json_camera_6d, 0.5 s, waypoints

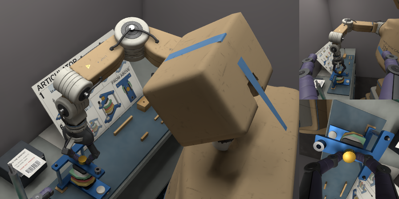R -204 182 1143, -1 73 68, -95 -22 22, 20, tips 0 -18 145, 0 18 146. L -246 141 670, 44 -56 70, 90 32 -30, 126, tips 0 75 146, 0 -74 147. Base. Camera 1065, 1 -73 -68
{"right": {"position": [-0.204, 0.182, 1.143], "rotation": [-0.308, 0.647, -0.697, -0.951, -0.215, 0.220], "gripper": 0.020, "thumb": [0.000, -0.018, 0.145], "index": [0.000, 0.018, 0.146]}, "left": {"position": [-0.246, 0.141, 0.670], "rotation": [0.055, -0.764, -0.643, 0.897, 0.320, -0.305], "gripper": 0.126, "thumb": [0.000, 0.075, 0.146], "index": [0.000, -0.074, 0.147]}, "base": [0.000, 0.000, 0.000]}

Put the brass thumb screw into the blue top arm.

{"right": {"position": [-0.204, 0.181, 1.143], "rotation": [-0.363, 0.632, -0.684, -0.932, -0.252, 0.262], "gripper": 0.028, "thumb": [0.000, -0.023, 0.146], "index": [0.000, 0.023, 0.146]}, "left": {"position": [-0.247, 0.141, 0.670], "rotation": [0.056, -0.764, -0.643, 0.897, 0.321, -0.304], "gripper": 0.126, "thumb": [0.000, 0.075, 0.146], "index": [0.000, -0.074, 0.147]}, "base": [0.000, 0.000, 0.000]}
